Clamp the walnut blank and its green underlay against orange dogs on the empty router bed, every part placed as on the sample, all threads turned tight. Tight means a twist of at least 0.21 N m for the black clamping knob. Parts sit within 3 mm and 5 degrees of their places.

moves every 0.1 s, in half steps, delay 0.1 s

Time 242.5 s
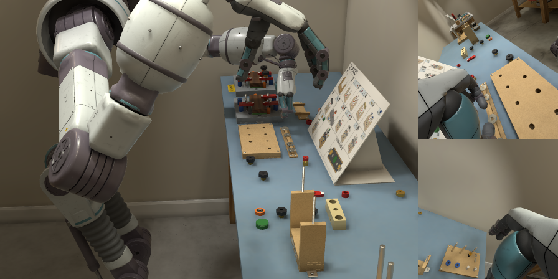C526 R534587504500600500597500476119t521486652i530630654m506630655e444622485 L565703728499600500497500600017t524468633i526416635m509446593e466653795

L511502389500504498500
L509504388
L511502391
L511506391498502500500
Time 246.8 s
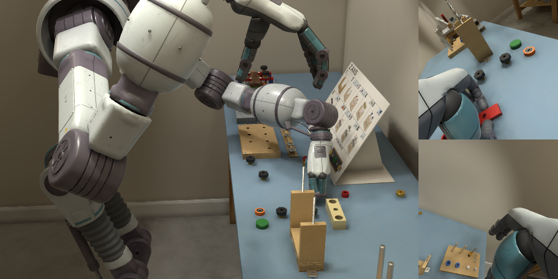C526 R534587504500600500597500476119t521486652i530630654m506630655e444622485 L576724623500600500504500600008t524463634i527423635m509446593e502674727

Lt500499498i499501499m500500498
Lt500497498i500503499m500501496
Lt501496498
Lt501495499i501504499m500500496
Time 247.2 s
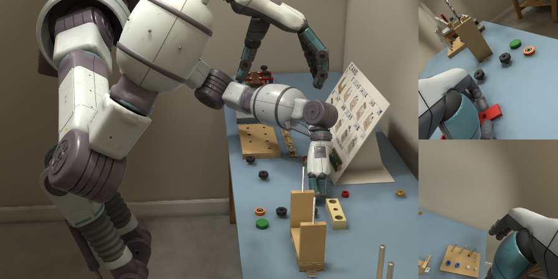C526 R534587504500600500597500476119t521486652i530630654m506630655e444622485 L576724623500600500504500600008t524463632i527424634m509446590e502674728

Li501504499m500500496
Lm500500496
Lt500496499i500505499m500500496
L500500502m500500496
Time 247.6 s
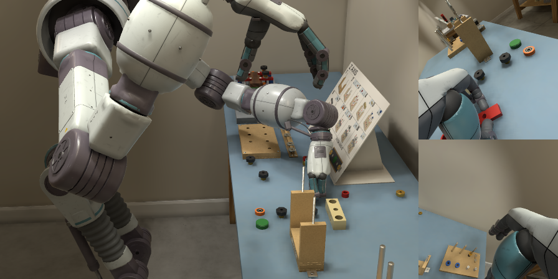C526 R534587504500600500597500476119t521486652i530630654m506630655e444622485 L576724623500600500504500600007t525462632i527424634m509446585e502674728

L499488506m500500496
L499472512
L495462530m500499497
L489464551
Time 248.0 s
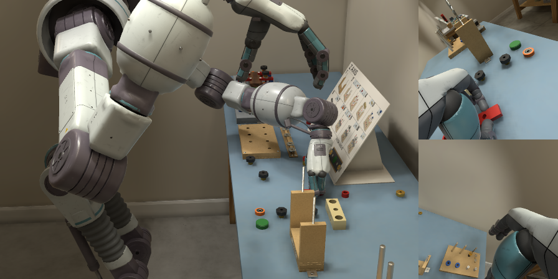C526 R534587504500600500597500476119t521486652i530630654m506630655e444622485 L576720625500600500504500600007t524462633i526424635m509446581e502673731

L483474575500498500500
L479482590
L476486602
L476486606
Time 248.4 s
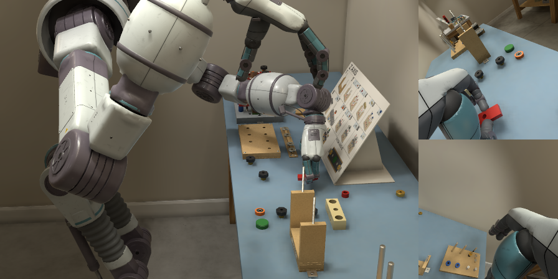C526 R534587504500600500597500476119t521486652i530630654m506630655e444622485 L572715641501600500503500600007t524462633i526424635m509445579e496673746

L476482608500498502500e461484591
L476484608
L476484608
L476484608500500502500
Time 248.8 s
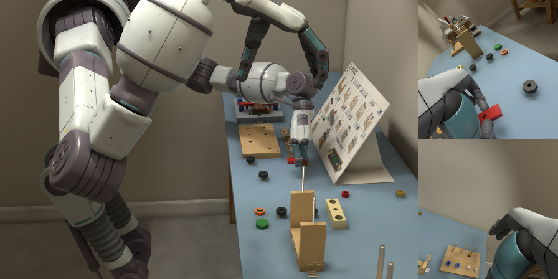C526 R534587504500600501597500476119t521486652i530630654m506630655e444622485 L567712663501600500502500600007t524462633i526424635m509445579e487670764

L475488610
L475488610500498502500
L476488608
L476488608
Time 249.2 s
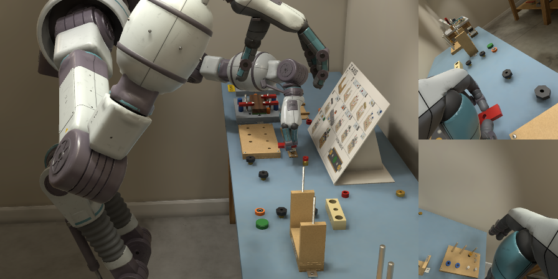C526 R534587504500600500597500476119t521486652i530630654m506630655e444622485 L561709685500600499501501600007t524462633i526424635m509445579e476664780

L476488608
L476490608
L476490608502498502500
L476490608
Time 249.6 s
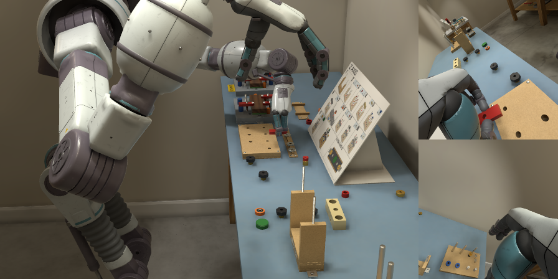C526 R534587504500600500597500476119t521486652i530630654m506630655e444622485 L556706708500600499501501600007t524462633i526424635m509445579e464657793

L475492610500498500500
L473494610
L473494610e449446549
L476492608502498502500
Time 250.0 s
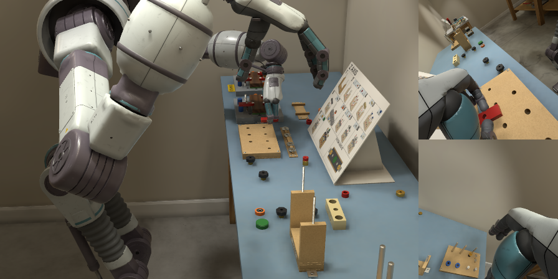C526 R534587504500600501597500476119t521486652i530630654m506630655e444622485 L551705730501600499500501600007t524462633i526424635m509445579e452647805

L475494610
L475496610
L475496610
L473496610500498500500
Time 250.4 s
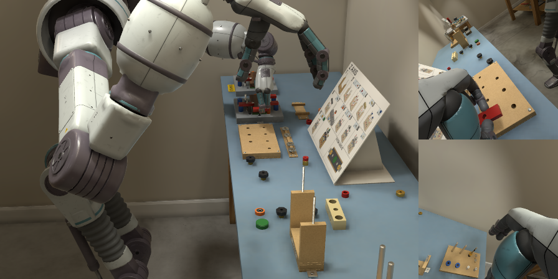C526 R534587504500600501597500476119t521486652i530630654m506630655e444622485 L545703753500600500499500600007t524462633i526424635m509445579e443636812

L474498608
L474500608
L476500608e474452522
L476502608e478454518
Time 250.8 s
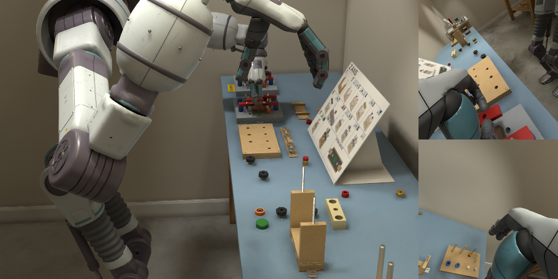C526 R534587504500600500597500476119t521486652i530630654m506630655e444622485 L540703775501600499498501600007t524462633i526424635m509445579e435626817

L476504602502498502500e483462514
L479504594
L481510573
L489506551
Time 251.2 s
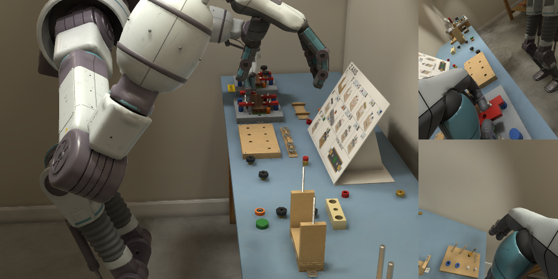C526 R534587504500600500597500476119t521486652i530630654m506630655e444622485 L535704796500600499497501600007t524462633i526424635m509445579e432620820

L494504524
L497502508
hold
hold
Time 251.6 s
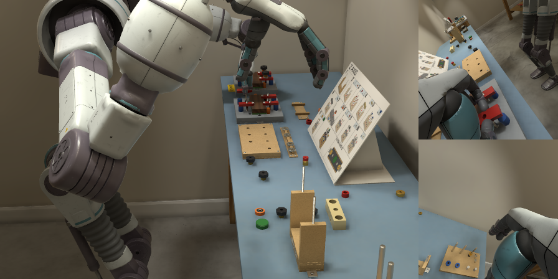C526 R534587504500600500597500476119t521486652i530630654m506630655e444622485 L534705801500600500497500600007t524462633i526424635m509445579e432620820

L500500498500498500500
L502502498500494500500
L502504498500490500500
L502508498
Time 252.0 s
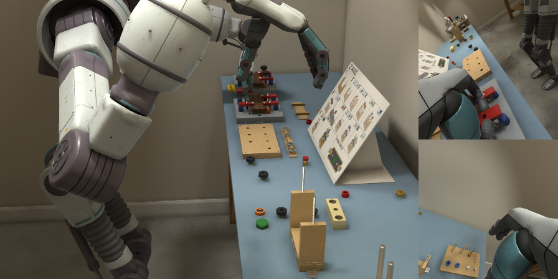C526 R534587504500600500597500476119t521486652i530630654m506630655e444622485 L534705800500600500495500600007t524462633i526424635m509445579e432620820

L500510498
L500512498t501496499i501505497m500499500
L500512500
L500512500
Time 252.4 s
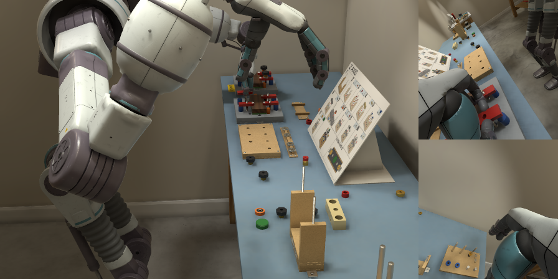C526 R534587504500600500597500476119t521486652i530630654m506630655e444622485 L534707800500600500492500600008t524462633i527424635m509445579e432621819

L500512500
L500512500
L500512500
L500510500
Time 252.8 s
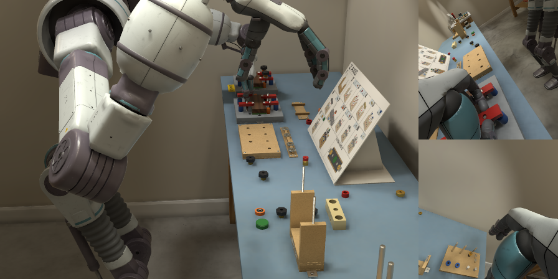C526 R534587504500600500597500476119t521486652i530630654m506630655e444622485 L534710800500600500493500600008t525462633i527424634m509444579e432623819

L500510500
L500510500
L500508500
hold
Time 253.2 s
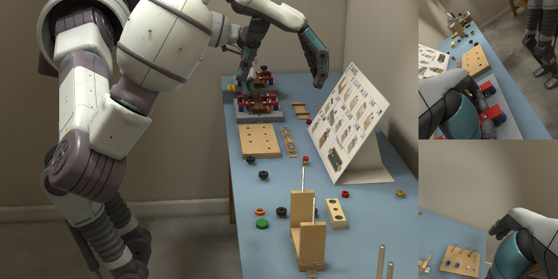C526 R534587504500600500597500476119t521486652i530630654m506630655e444622485 L534712800500600500492500600008t525462633i527424634m509444579e432624819

hold
Lt500497499i501504498
Lt500499500i500501500
Lt500501500i500499500
hold
Lt500501500i500499500
Lt500501500i500499500
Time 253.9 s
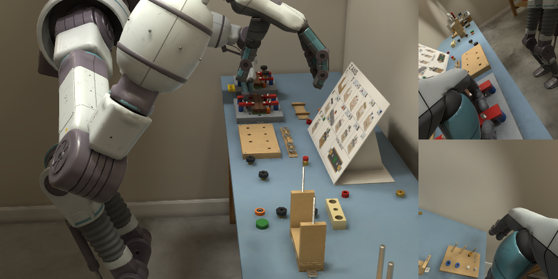C526 R534587504500600500597500476119t521486652i530630654m506630655e444622485 L534712800500600500492500600010t525464633i527423635m509444579e432624819

Lt500504501i499497500
Lt500506500i499493500m500501504
Lt500504500m500500507
Lt500501500m500500507
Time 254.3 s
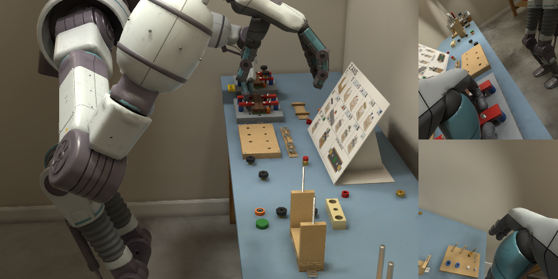C526 R534587504500600500597500476119t521486652i530630654m506630655e444622485 L534712800500600500492500600018t524469633i526417635m509445583e432624819

Lm500500507
Lm500501506
L500496500m500501505
L500486500
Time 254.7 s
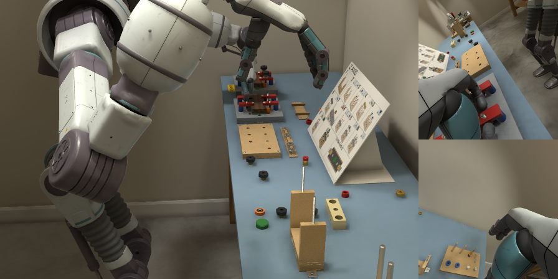C526 R534587504500600500597500476119t521486652i530630654m506630655e444622485 L534712800500600500492500600018t524469634i525416635m509446591e432624819

L500472500m500500502
L500456502
L500444502
L500448500
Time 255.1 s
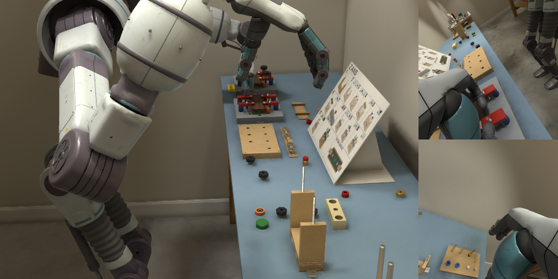C526 R534587504500600500597500476119t521486652i530630654m506630655e444622485 L534703800500600500493500600018t524469634i525416635m509446593e431619820

L500462500
L500480500
hold
hold
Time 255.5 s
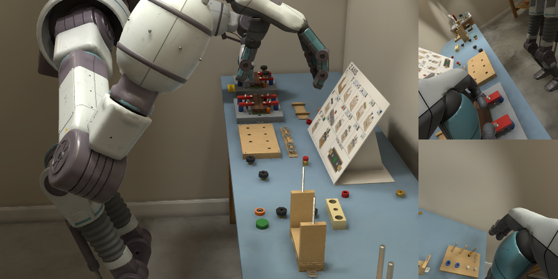C526 R534587504500600500597500476119t521486652i530630654m506630655e444622485 L534698800500600500493500600018t524469634i525416635m509446593e430615821

hold
Lt500500501i500498503m500500501
Lt500507510i500489513m499499514
Lt500523518i501473519m498485539
Lt501535517i505463514m499449555
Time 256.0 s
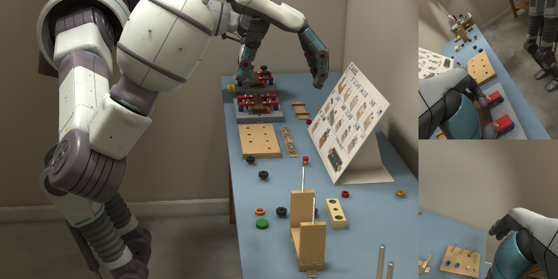C526 R534587504500600500597500476119t521486652i530630654m506630655e444622485 L534698800500600500493500600035t524478645i525401649m508444612e430615821

Lt498533508i507473505m501435543
Lt498521500i507489500m502449518
Lt497509499i504494499m502474502
Lt498505499m501486500
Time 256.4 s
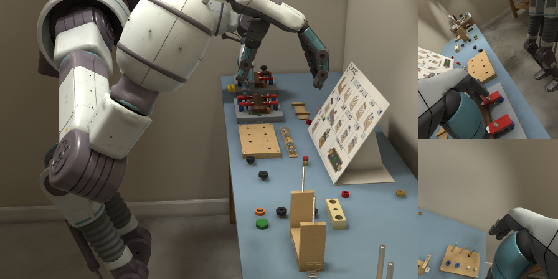C526 R534587504500600500597500476119t521486652i530630654m506630655e444622485 L534698800500600500493500600115t522511652i533373654m509378654e430615821

hold
hold
hold
L500494500t500498501i500505501m500502500
L500488500t500495502i500508501m500506500
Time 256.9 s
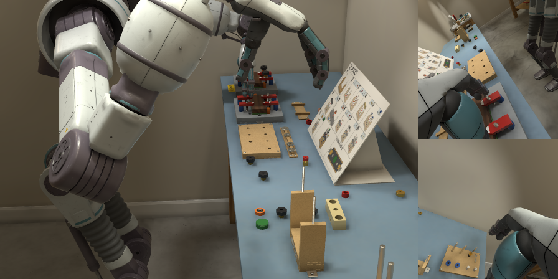C526 R534587504500600500597500476119t521486652i530630654m506630655e444622485 L534698800500600500493500600119t521514652i534370654m509370655e430615821

L502482498t500491502i500510501m500509500
L502484498500498500500t500490501i500510500m500510500
L506486497t500490500i500510500m500510500
L509490495t500490500i500510500m500510500
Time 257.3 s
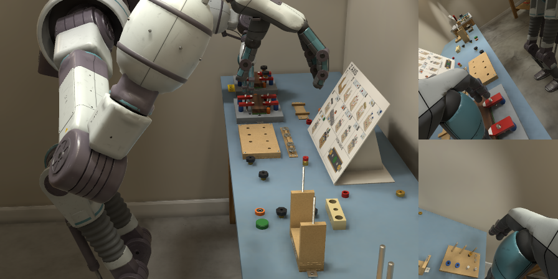C526 R534587504500600500597500476119t521486652i530630654m506630655e444622485 L534695800500600500492500600100t522503654i533384655m509381655e430613821

L513494493t500491500i500510500m500511500
L515496491t500490500i500510500m500511500
L517498490t500491500i500510500m500511500
L519500488t500491500i500510500m500511500
